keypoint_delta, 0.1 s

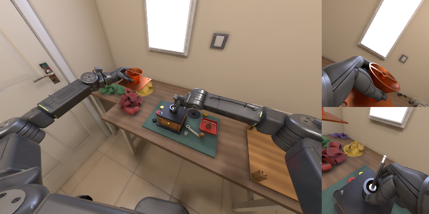R 77 432 435, -43 90 8, 18 0 98, 28, tips 12 11 105, 12 66 105, 5 38 53, -9 36 47, -18 35 43. L -145 283 524, 97 23 -2, -6 15 -99, 61, tips 12 -1 105, 17 -81 107, 3 -68 107, -10 -70 102, -24 -77 91. Base. Camera 574, 0 70 71, 100 0 0

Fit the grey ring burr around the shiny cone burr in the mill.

R500507500502499515497499484t502516498i502485497m500500500r500500500l500500500 L500499500501499514499503485t501483500i501503501m501512498r500500500l498498499 B500500500
